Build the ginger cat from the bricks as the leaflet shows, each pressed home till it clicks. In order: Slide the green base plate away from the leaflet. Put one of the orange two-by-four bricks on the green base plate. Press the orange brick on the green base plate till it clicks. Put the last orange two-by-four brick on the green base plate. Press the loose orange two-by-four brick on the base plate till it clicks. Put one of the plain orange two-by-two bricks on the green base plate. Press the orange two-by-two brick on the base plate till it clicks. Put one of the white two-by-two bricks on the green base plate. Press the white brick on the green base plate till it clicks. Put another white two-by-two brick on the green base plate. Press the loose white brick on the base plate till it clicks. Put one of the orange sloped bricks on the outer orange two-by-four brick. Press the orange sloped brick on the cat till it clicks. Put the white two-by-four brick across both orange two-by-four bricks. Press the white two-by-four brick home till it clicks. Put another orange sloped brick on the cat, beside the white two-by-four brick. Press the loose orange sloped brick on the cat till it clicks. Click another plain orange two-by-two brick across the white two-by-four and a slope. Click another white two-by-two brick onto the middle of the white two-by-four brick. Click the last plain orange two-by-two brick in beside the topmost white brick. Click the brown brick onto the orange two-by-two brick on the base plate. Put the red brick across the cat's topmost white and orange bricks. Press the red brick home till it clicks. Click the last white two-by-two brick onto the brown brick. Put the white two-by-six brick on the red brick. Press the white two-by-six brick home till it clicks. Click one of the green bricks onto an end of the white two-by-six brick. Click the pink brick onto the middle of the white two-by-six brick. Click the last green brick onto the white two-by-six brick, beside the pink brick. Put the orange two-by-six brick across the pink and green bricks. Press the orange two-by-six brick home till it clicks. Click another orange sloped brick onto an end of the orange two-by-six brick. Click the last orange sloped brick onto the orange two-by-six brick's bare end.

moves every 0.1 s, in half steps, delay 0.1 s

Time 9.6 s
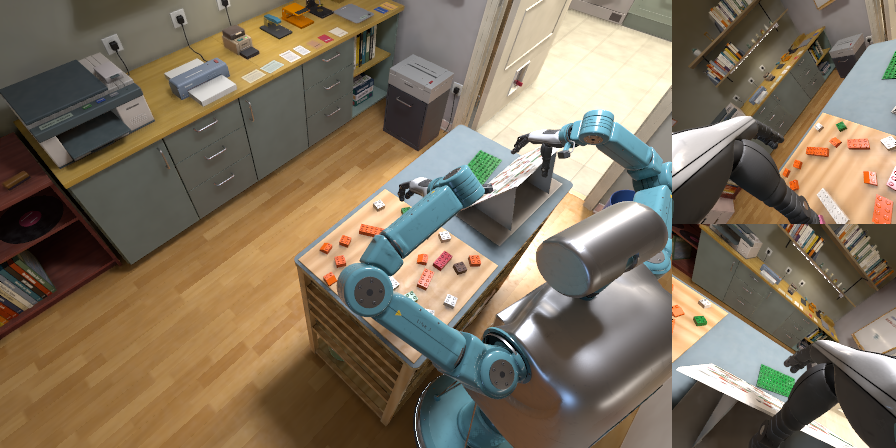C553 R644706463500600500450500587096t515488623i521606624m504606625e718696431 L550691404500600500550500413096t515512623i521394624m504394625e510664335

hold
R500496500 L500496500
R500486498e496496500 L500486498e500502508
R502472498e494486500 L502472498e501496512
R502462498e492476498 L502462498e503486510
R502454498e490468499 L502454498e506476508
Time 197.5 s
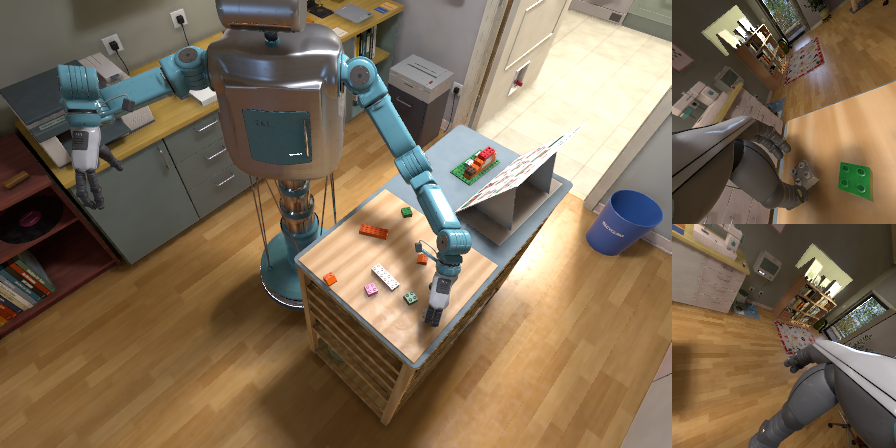C553 R367663402500600500492500400096t515488623i521606624m504606625e332661468 L565758368500600500521500598052t515486625i524420625m506420625e555705460

L500534502
L498540500t500495500i500505500m500505500
L498536498t500495500i500505500m500505500
L498526500t500495500i500505500m500505500
L500516500t500495500i500505500m500505500
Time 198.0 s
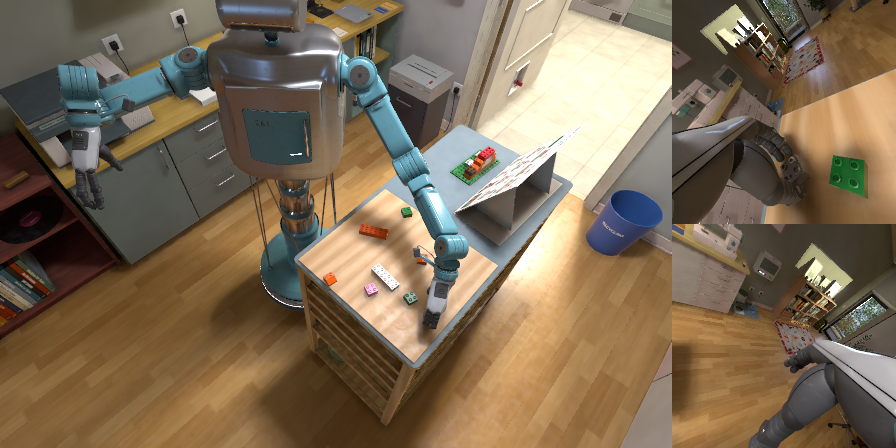C553 R367663402500600500492500400096t515488623i521606624m504606625e332661468 L564765368500600500521500598040t516481625i524426625m506426625e553706458

Lt500495500i500505500m500505500
L500502500t499495500i500505500m500505500
Lt499494500i500505500m500505500
Lt500497499i499501500m500501500
Lt501493498i499502499m500502499
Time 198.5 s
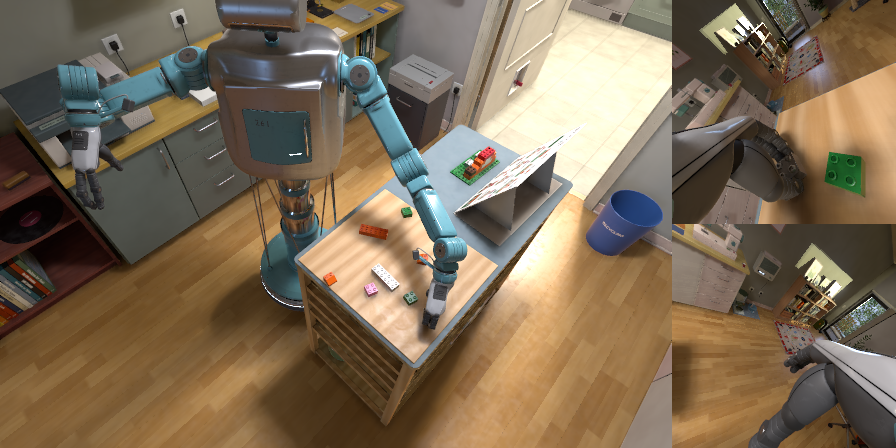C553 R367663402500600500492500400096t515488623i521606624m504606625e332661468 L564767368500600500521500598029t515476625i524433626m506432626e552706458

L500498500t501490497i499503499m500503498
L500478500t501491498
L502456506500498500500t500491498i499505499m500505498
L508442532500494500500
L513440563500488500500
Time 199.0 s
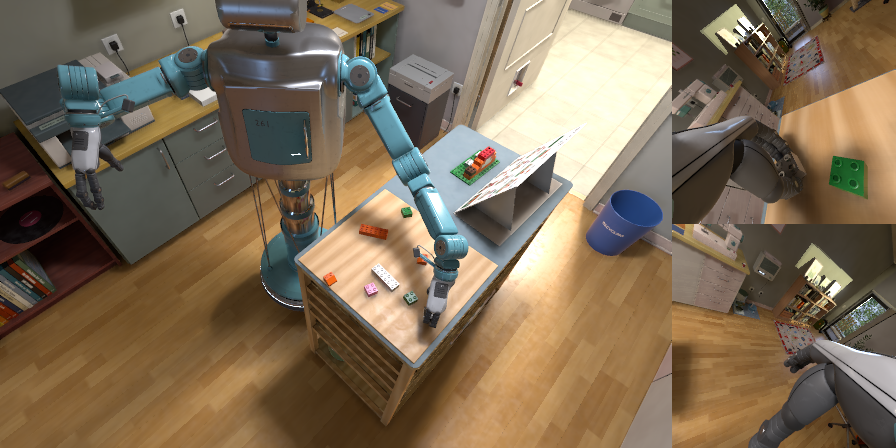C553 R367663402500600500492500400096t515488623i521606624m504606625e332661468 L564763368500600500521500598028t515475624i524432625m507432625e554706460

L519454589500486500500
L524470605500484500500
L526482611500482502500e528514613
L528484611500482502500
L530486609502480500500
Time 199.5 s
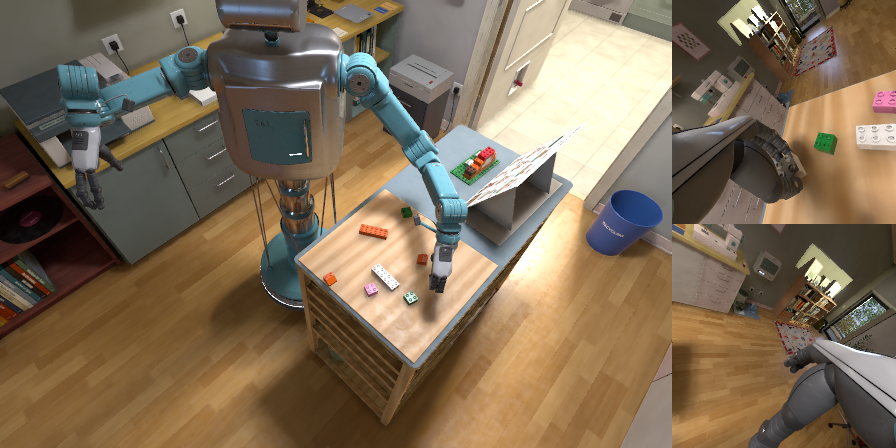C553 R367663402500600500492500400096t515488623i521606624m504606625e332661468 L570752391500600499507500600028t515475624i523432625m507432625e565711486

L532486608502480500500
L534488608500480502500
L536488610500478502500
L538490610502478500500
L540490608502478500500e469496588
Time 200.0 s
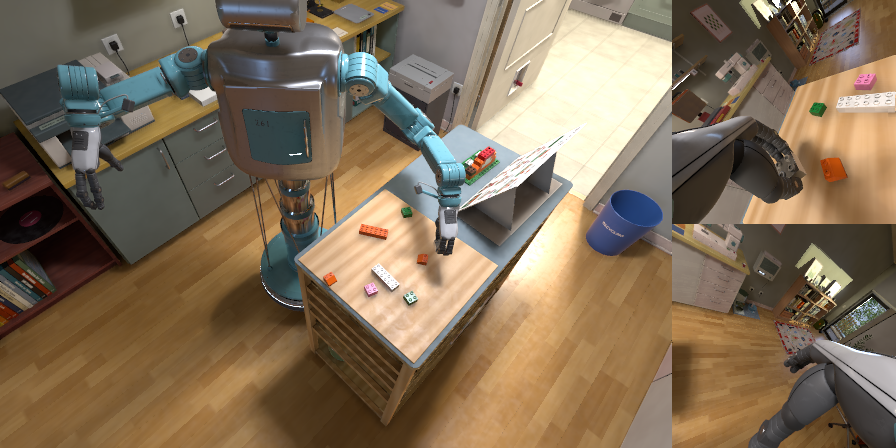C553 R367663402500600500492500400096t515488623i521606624m504606625e332661468 L578748420500600499489501599028t515475624i523432625m507432625e564711514

L542492606502480500500e462494584
L544492606502480500500
L546492606502478500500
L546492604500478500500
L547494602500478500500
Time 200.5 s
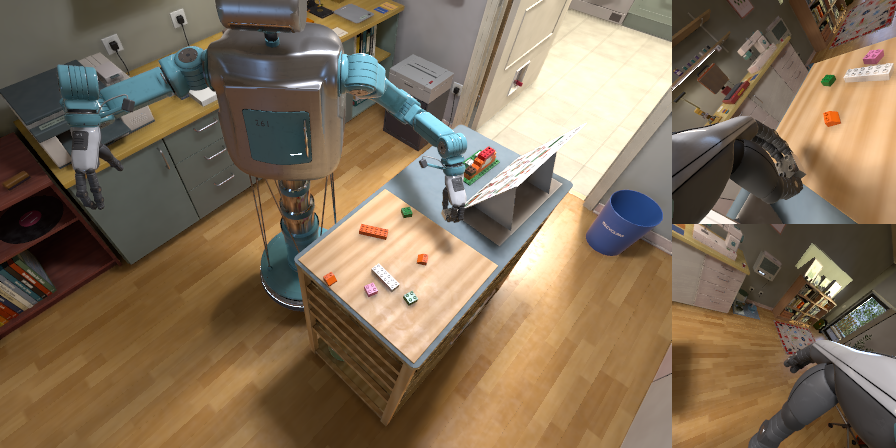C553 R367663402500600500492500400096t515488623i521606624m504606625e332661468 L589745448500600500470500595028t515475624i523432625m507432625e555708537

L549494602502480500500
L553494601502480500500
L553496601500480500500
L555498601500480500500
L557496599502480500500e475496517
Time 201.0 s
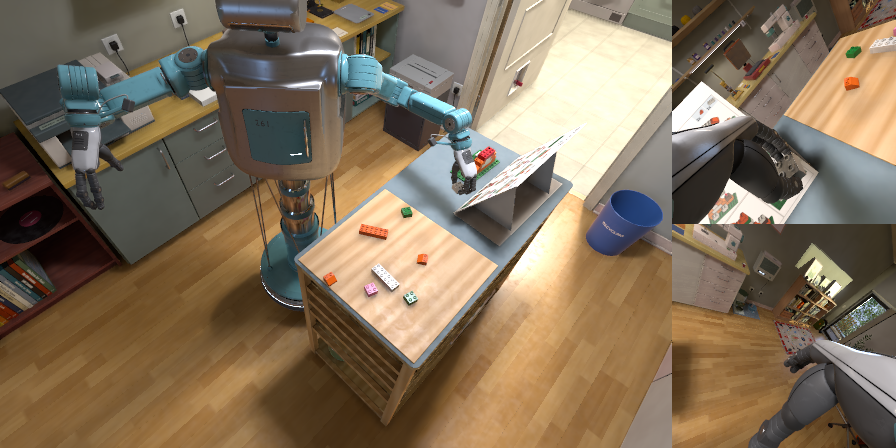C553 R367663402500600500492500400096t515488623i521606624m504606625e332661468 L603744475500600499452500588028t515475624i523432625m507432625e546702551

L559498597502480500500e478508505
L559500595500482500500e488500507
L559502595500484500500e501488510
L559508591502484498500
L546534568
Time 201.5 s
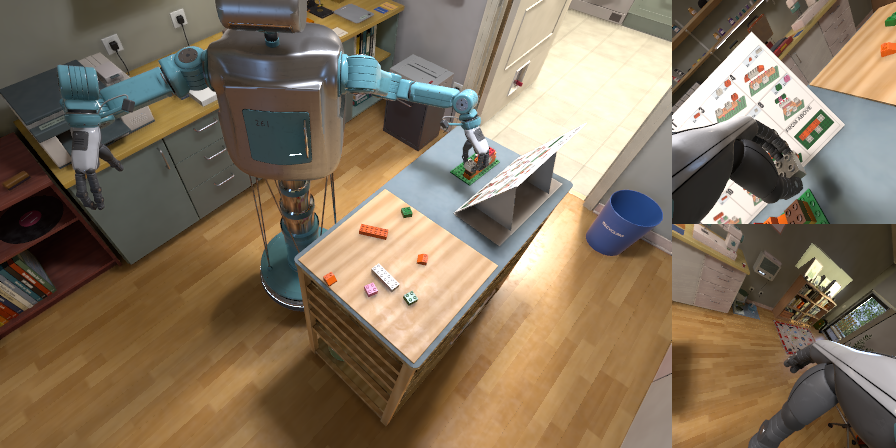C553 R367663402500600500492500400096t515488623i521606624m504606625e332661468 L618743501499600499438500579028t515475624i523432625m507432625e542700554

L526560539
L511562515
L502546504t501492499i500505499m499505499
L500524500500498500500
L500510500
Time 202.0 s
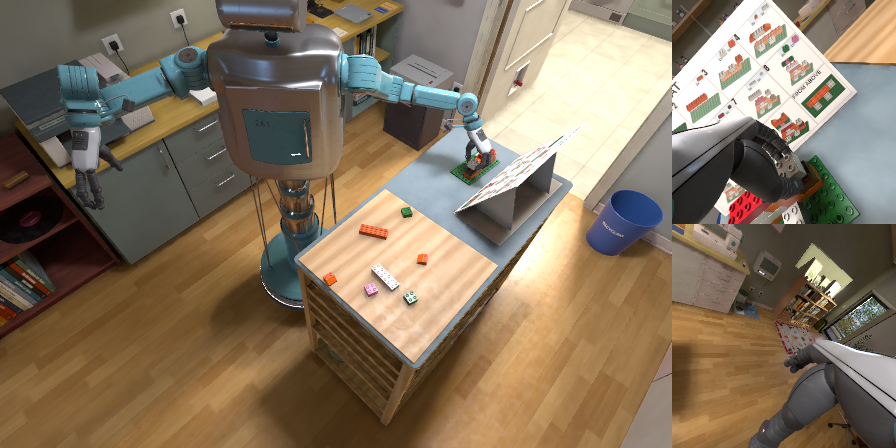C553 R367663402500600500492500400096t515488623i521606624m504606625e332661468 L625755512500600500435500576028t515475624i524433625m507432625e543702552

L500502500
hold
hold
hold
L498502502
L498506502
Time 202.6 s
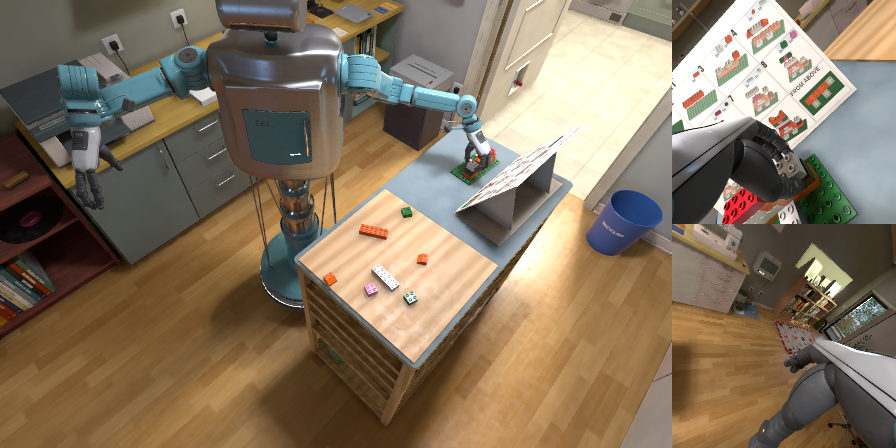C553 R367663402500600500492500400096t515488623i521606624m504606625e332661468 L625757512500600500434500575028t515475625i524433625m506433625e543703551

L500508500
hold
L502504498
L500506500
L500506500
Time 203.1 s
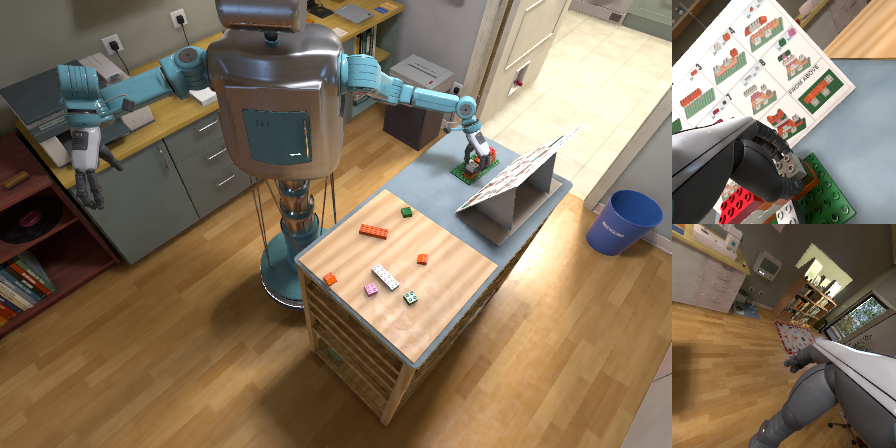C553 R367663402500600500492500400096t515488623i521606624m504606625e332661468 L625758512500600500434500575028t515476625i524433625m506433625e543703551

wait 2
L500506500t502483496i499507498m500507498
L500508500t503474492i499512497m500511496
L500512500t503470490i498514496m500513495
L500516500t503470489m499513495
L500520500
L500520500i498514496
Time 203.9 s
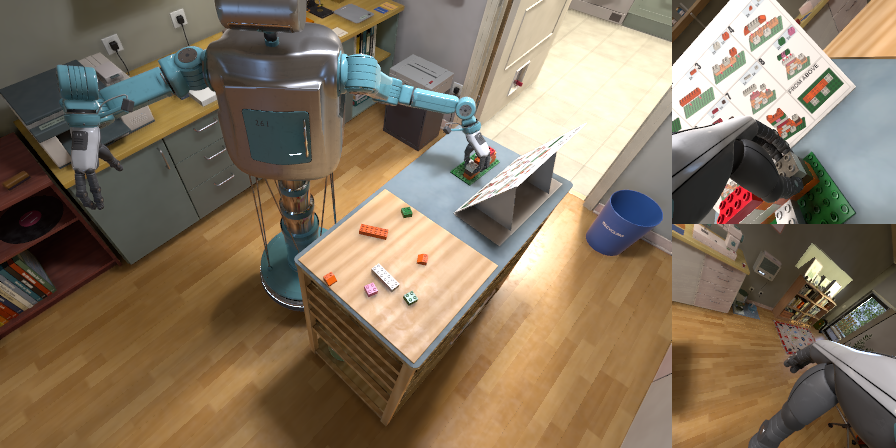C553 R366663402500600500492500400096t515488623i521606624m504606625e332661468 L625759512500600500434500575026t516474625i524434625m506434625e543704551

hold
hold
hold
L498508502t501484496i499507498m500507498
L498500502t500499500i500499500m500500501
L500500502t500501500m500499500
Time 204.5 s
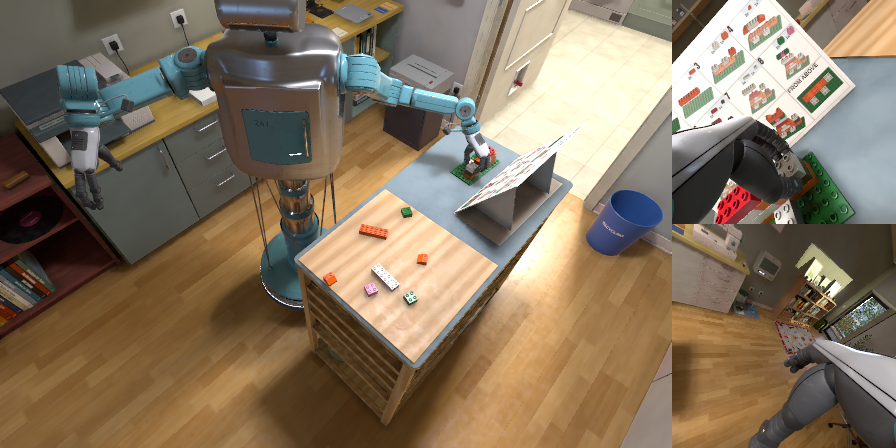C553 R366663402500600500492500400096t515488623i521606624m504606625e332661468 L625759512501600500434501576026t515474624i524434625m506434625e543704551

Lt500501500i500499500m500499500
Lt500501500i500498500m500498499
L500496500t500502500i500497500m500498500
L500478500t500508500i500491500m500491500
L498456496500502500500t500510500i500489500m500489500
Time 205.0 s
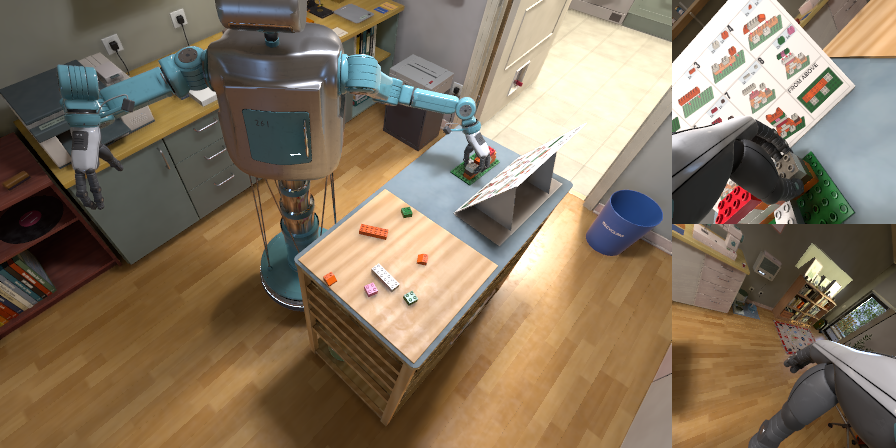C553 R367663402500600500492500400096t515488623i521606624m504606625e332661468 L625758512500600500434500575032t515477625i524430625m506431625e543703551

L485434483500510500500i500492500
L468424466500520500500t500504500m501496500
L449446443500528500500
L434478423500532500500
L425498414500534502500
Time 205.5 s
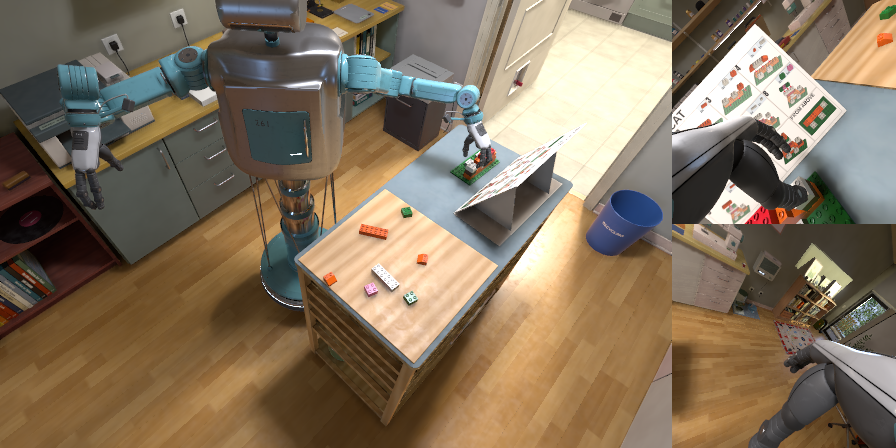C553 R367663402500600500492500400096t515488623i521606624m504606625e332661468 L619744505500600500445500583052t515487625i524420625m506420625e543698555

L423502412500534502500
L425504412498536500500
L425504414498538500500
L425504414500538502500e515518477
L425506414500538502500
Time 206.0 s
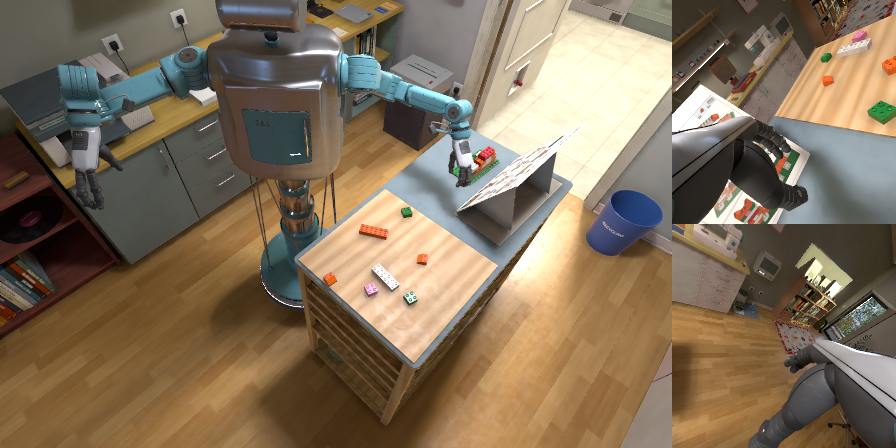C553 R367663402500600500492500400096t515488623i521606624m504606625e332661468 L599744482501600500474500597052t515487625i524420625m507420625e543701553

L425506414498538500500
L425506414498538500500
L425506414500538502500
L425508414500540502500
L425510414500540500500
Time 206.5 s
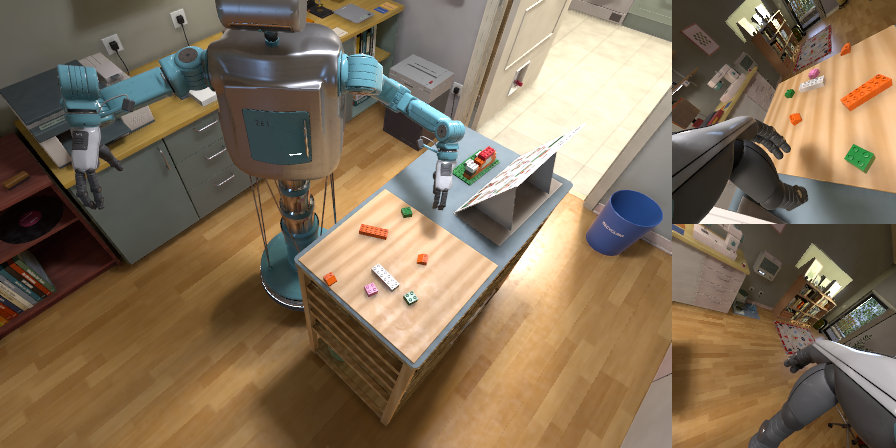C553 R367663402500600500492500400096t515488623i521606624m504606625e332661468 L579745459500600500509500600052t515487625i524420625m507420625e550705545

L425510414500538500500
L425510414498538502500
L427512416498538502500
L425512416500536500500e531516410
L425512414500536500500e523516403
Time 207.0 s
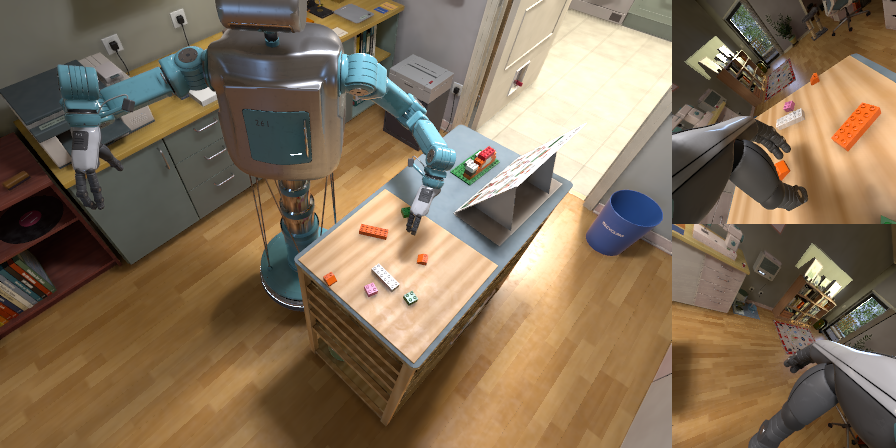C553 R367663402500600500492500400096t515488623i521606624m504606625e332661468 L559748436500600500544500590052t515487625i524420625m507420625e562709526

L425514414498536502500e515514397
L427514416498534502500e506514396
L427518416500532500500e492514394
L432522420500530500500
L449528443498524502500
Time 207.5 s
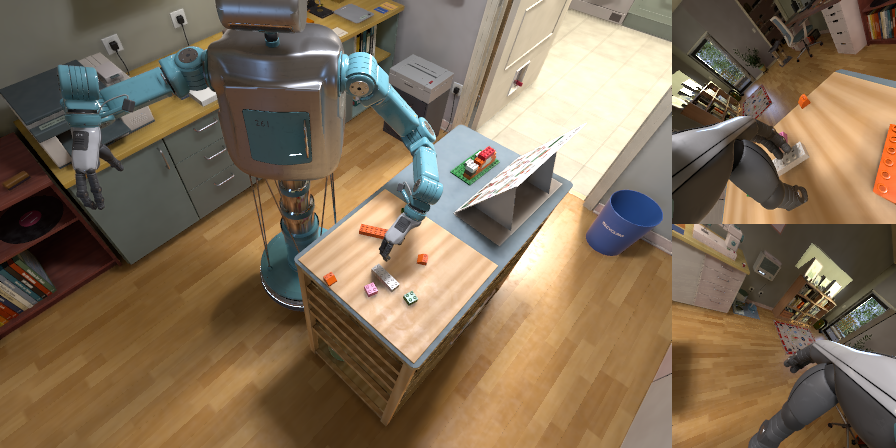C553 R367663402500600500492500400096t515488623i521606624m504606625e332661468 L539752413500600501570499572052t515487625i524420625m507420625e565713498

L470532470498516502500
L487522489
L496508496498502500500
hold
hold
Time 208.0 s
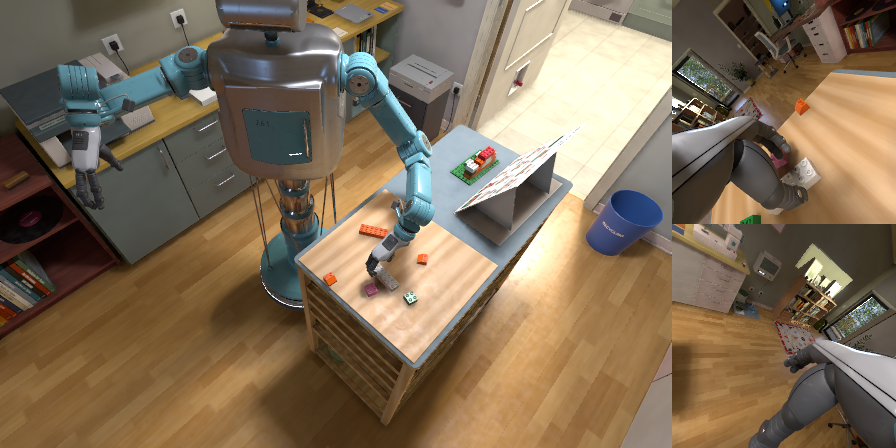C553 R367663402500600500492500400096t515488623i521606624m504606625e332661468 L531758405500600500579500562052t515487625i524420625m507420625e561714487

hold
L500518502t500494500i500505500m500505500
L500534502
L500540500t500494500i500505500m500505500
L502534500t500495500i500505500m500505500
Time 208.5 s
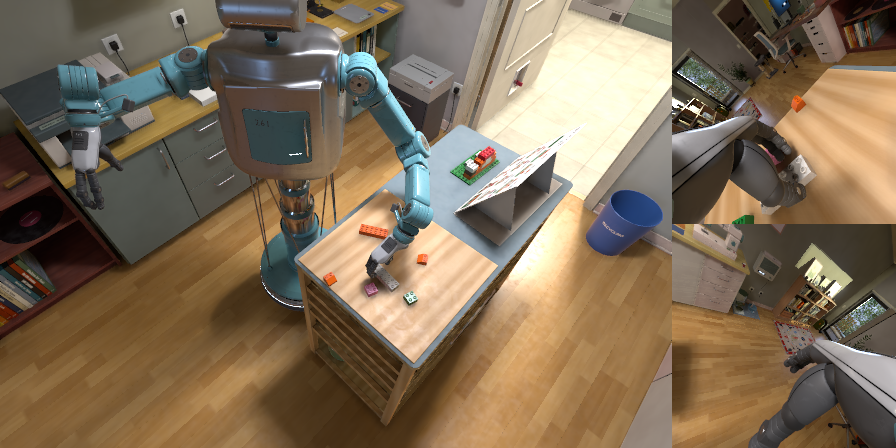C553 R367663402500600500492500400096t515488623i521606624m504606625e332661468 L531762405500600500579500562044t515482625i524424625m507424625e560715488

L500526500t500495500i500505500m500505500
L500516500t500496500i500505500m500505500
L500506500t500495500i500505500m500505500
L500502500t500495500i500505500m500505500
Lt500498500i500505500m500505500
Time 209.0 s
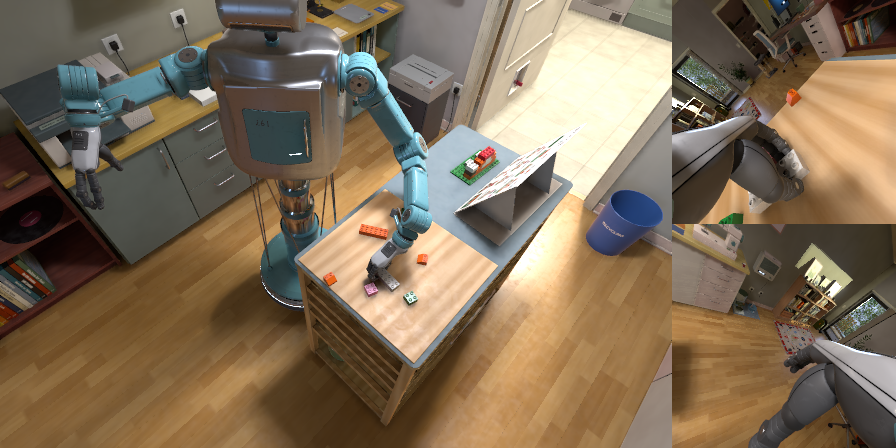C553 R367663402500600500492500400096t515488623i521606624m504606625e332661468 L531767405500600500579500562030t515476625i524432626m507431625e558716488

Lt500497499i500501500m500501500
Lt500492498i499502499m500502499
L500498500t501490498i499502499
L500480500t501490498i499504499m500504499
L504458504500498500500i500505499
L523442517500492500500m499505498
